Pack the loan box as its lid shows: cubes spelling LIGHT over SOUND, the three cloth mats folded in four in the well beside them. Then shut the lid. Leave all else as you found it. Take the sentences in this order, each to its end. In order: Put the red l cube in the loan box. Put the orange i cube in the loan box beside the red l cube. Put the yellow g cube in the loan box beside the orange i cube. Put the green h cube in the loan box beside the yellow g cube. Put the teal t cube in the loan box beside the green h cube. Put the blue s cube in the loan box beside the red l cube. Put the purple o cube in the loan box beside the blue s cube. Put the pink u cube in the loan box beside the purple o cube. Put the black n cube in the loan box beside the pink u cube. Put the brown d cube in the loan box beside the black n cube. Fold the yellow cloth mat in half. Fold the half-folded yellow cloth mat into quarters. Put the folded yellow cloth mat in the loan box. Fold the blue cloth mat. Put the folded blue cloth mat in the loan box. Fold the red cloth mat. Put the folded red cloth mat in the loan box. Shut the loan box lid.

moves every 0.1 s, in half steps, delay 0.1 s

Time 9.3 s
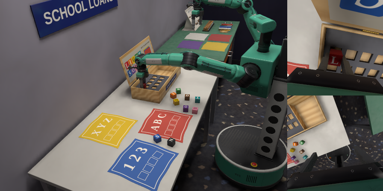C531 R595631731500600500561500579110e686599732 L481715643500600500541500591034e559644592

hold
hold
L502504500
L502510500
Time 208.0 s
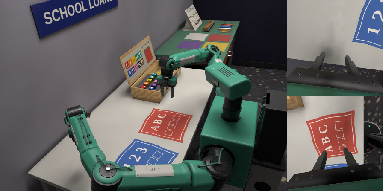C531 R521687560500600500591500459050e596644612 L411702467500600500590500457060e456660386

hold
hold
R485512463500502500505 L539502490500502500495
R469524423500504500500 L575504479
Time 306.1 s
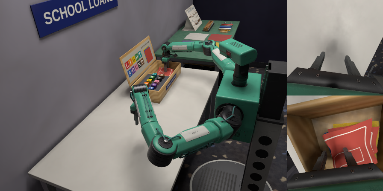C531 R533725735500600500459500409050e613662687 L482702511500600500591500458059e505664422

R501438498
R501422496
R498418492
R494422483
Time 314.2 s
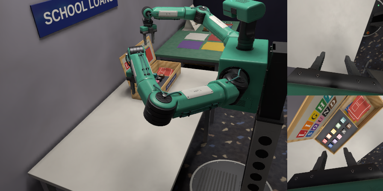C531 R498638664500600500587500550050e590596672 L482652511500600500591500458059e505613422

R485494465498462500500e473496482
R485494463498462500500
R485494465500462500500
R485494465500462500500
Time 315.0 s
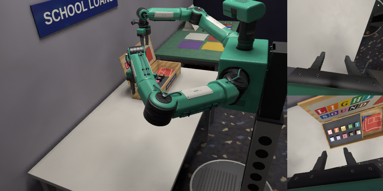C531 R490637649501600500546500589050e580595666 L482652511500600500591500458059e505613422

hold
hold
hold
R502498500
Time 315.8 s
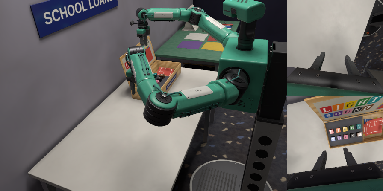C531 R489636647500600500542500591050e580595665 L482652511500600500591500458059e505613422

hold
B501499500
B505493500
B512483500
B521472501
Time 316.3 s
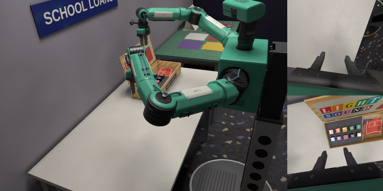C531 R489636648500600501542499591050e580595666 L482652512500600500591500458059e505613423

B528463501
B533456501
B536451501
R505496497 B538449501
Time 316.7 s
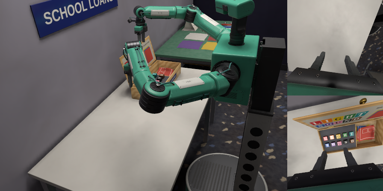C531 R484637670500600500541500591050e575596684 L477652533500600500591500459059e501613441

R505496497500500500500 B538449501
B535452501
B532456501
B527464501
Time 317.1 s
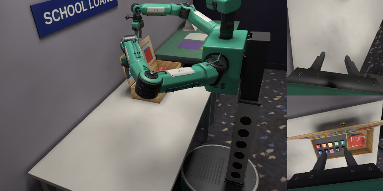C531 R478637695500600500541500591050e569595710 L472652558500600500591500459059e496613466

B521473501
B512484500
hold
hold
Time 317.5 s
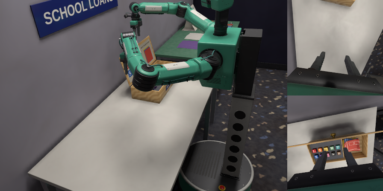C531 R475637707500600500541500591050e566595724 L469652570500600499591500459059e493613480

hold
hold
hold
hold
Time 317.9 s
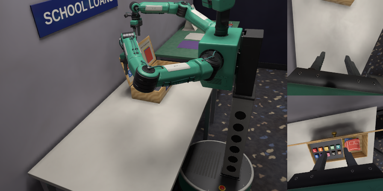C531 R476636705500600500541500591050e566595724 L469652569500600500591500459059e493613480

hold
hold
hold
R504498499
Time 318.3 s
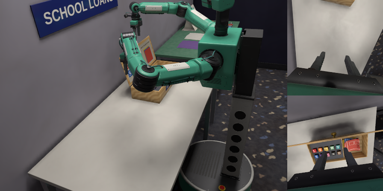C531 R476636706500600500541500591050e566595725 L469652569500600500591500459059e493613481

R502500501
R493510506
R481524513
R471534515
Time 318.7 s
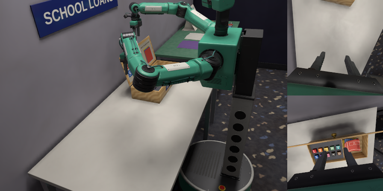C531 R474638706500600500541500591050e565596724 L469652569500600500591500459059e493613481

R467536516
R469536516
R471536517
R481524513
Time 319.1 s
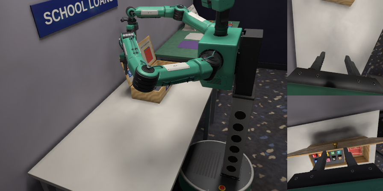C531 R467646710500600500541500591050e560600721 L469652569500600500591500459059e493613481

hold
hold
R504498499
hold
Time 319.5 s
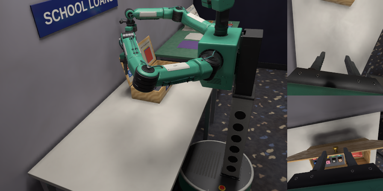C531 R465648711500600500541500591050e557602720 L469652569500600500591500459059e493613481

R508514498
R516536496
R518546498
R512540499
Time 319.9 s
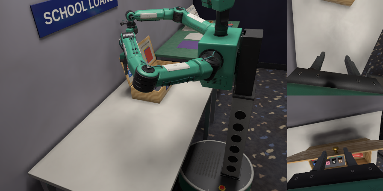C531 R466653710500600500541500591050e558604722 L469652569500600500591500459059e493613481

R508534498
R506532499
R506522499
hold
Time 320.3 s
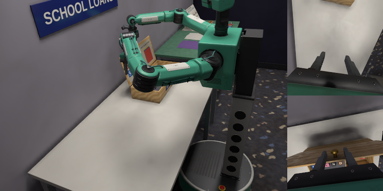C531 R467661710500600500541500591050e559607724 L469652569500600500591500459059e493613481

hold
R502498500
hold
R502498500500502500495
hold
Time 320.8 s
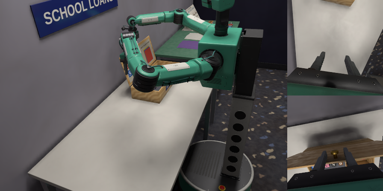C531 R467661710500600500541500591050e559608724 L469652569500600500591500459059e493613481

hold
R504498501500500500495
hold
R502498501500500500495
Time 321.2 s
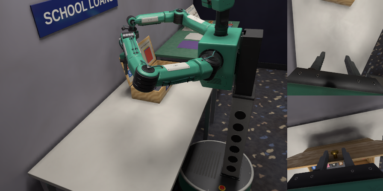C531 R467661710500600500542500591040e559608724 L469652569500600500591500459059e493613481

hold
R504498499500500502495
hold
R504498501500500500495
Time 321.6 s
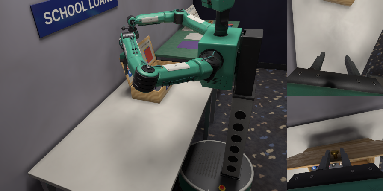C531 R467661710500600500542500591030e560608724 L469652569500600500591500459059e493613481

hold
R502500501500500500495
hold
hold
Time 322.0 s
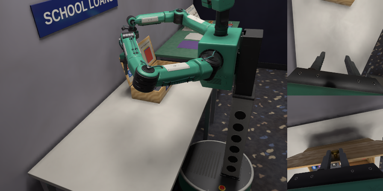C531 R467661710500600500542500591024e560608724 L469652569500600500591500459059e493613481

hold
R503498503500500500495
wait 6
R510496498
R515494494
R524492490e510490506
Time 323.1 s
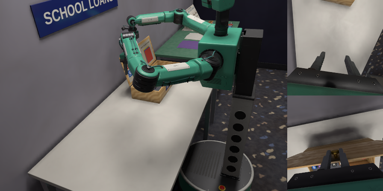C531 R468661710500600500542500591024e560608725 L469652569500600500591500459059e493613481

R530490486
R537490485
R541492482
R543494481
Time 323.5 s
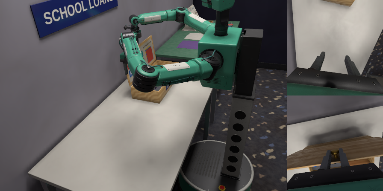C531 R473659707499600500542500591024e564605728 L469652569500600500591500459059e493613481

R543496481
R543498481
R543500481
R543502481
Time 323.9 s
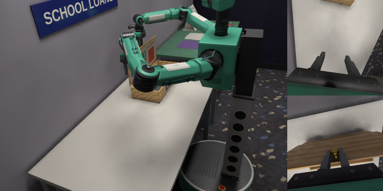C531 R481658703499600501542500591024e570604732 L469652569500600500591500459059e493613481

R543504481e524496513
R543506481e523494511
R543508481
R541510482
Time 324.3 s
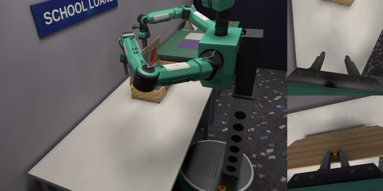C531 R490658699500600500542500591024e576603735 L469652569500600500591500459059e493613481

R541512482
R541516482
R539516484
R539518484
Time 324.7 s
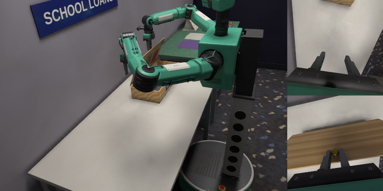C531 R499660695500600500542500591024e581603738 L469652569500600500591500459059e493613481

R539520484
R537522485
R535524485
R535526485e512506507
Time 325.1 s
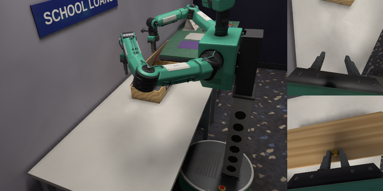C531 R507664692500600500542500591024e586605740 L469652569500600500591500459059e493613481

R533528485e512506507
R532528488e512508507
R530528488
R526526489
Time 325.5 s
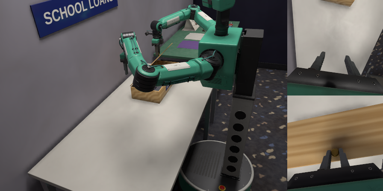C531 R514669688500600500542500591024e589606742 L469652569500600500591500459059e493613481

R521524493
R512514497
hold
R500502502
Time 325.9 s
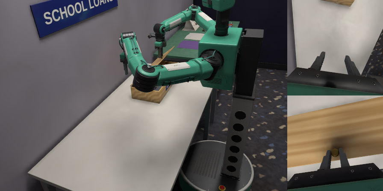C531 R519674686500600500542500591024e591608743 L469652569500600500591500459059e493613481

hold
hold
R504506499
R512512497
R517520494
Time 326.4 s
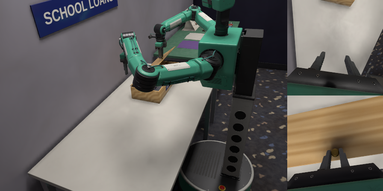C531 R520675686500600500542500591024e591608743 L469652569500600500591500459059e493613481

R523526492
R524532490
R524534490
R522536490
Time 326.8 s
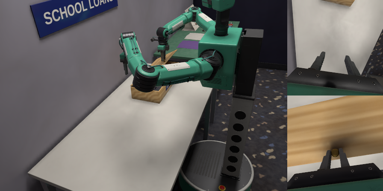C531 R524681684500600500542500591024e592611744 L469652569500600500591500459059e493613481

R521536493e500510502
R521536493
R519536493
R519538493
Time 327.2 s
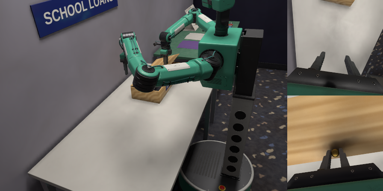C531 R528689682500600500542500591024e593614745 L469652569500600500591500459059e493613481

R517538494
R515538494
R513536495
R512530497
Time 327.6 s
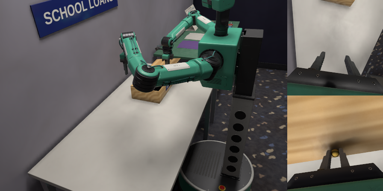C531 R531698681500600500542500591024e592618746 L469652569500600500591500459059e493613481

R510528498
R510524498
R508520498
R508516498e494500500
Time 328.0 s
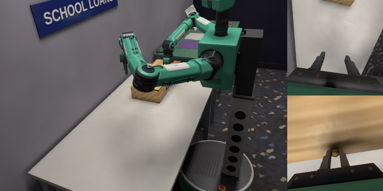C531 R532704680499600500542500591024e592621746 L469652569500600500591500459059e493613481

R508512498e491500496
R506512499
R508514498
R506512499
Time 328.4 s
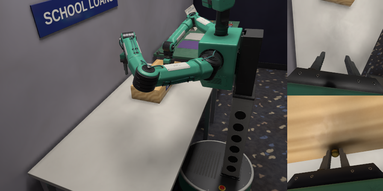C531 R532706680499600500542500591024e591621746 L469652569500600500591500459059e493613481

hold
hold
hold
R504506501500500498540
R504504501500500498540
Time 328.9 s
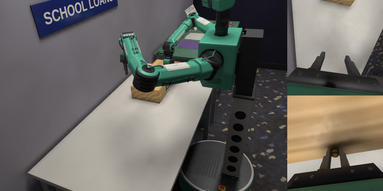C531 R533706680499600500542500591024e591622746 L469652569500600500591500459059e493613481

R502500500500500500540
R502494500500500500540
R502490500500500500540
R502486500500500500520
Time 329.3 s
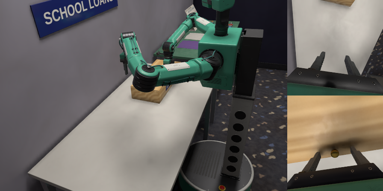C531 R533707680500600500542500591101e591622746 L469652569500600500591500459059e493613481

R502470500
R502450500
R506426500
R514412505
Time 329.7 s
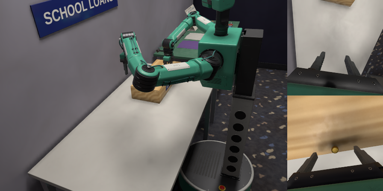C531 R533699680500600500542500591110e592619746 L469652569500600500591500459059e493613481

R521406509e538458503
R528406512e544460503
R533410510e546466503
R533418510e544474503
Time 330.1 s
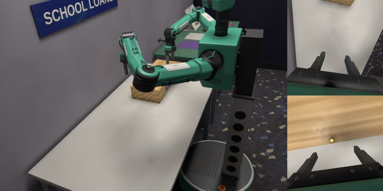C531 R537679682500600500542500591110e601611747 L469652569500600500591500459059e493613481

R531432507e535480501
R524450504e523488501
R513470503e510492500
hold
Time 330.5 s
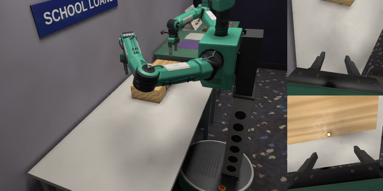C531 R543666683500600500542500591110e609607747 L469652569500600500591500459059e493613481

hold
hold
hold
hold
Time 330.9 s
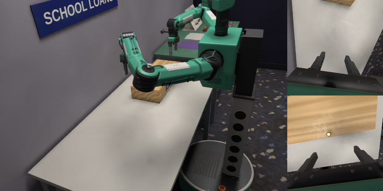C531 R543666683500600500542500591110e610606747 L469652569500600500591500459059e493613481

hold
hold
hold
hold
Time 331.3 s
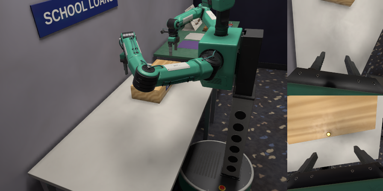C531 R543666683500600500542500591110e610606747 L469652569500600500591500459059e493613481

hold
hold
hold
hold
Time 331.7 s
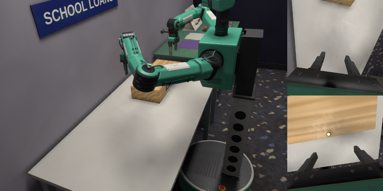C531 R543666683500600500542500591110e610606747 L469652569500600500591500459059e493613481

done
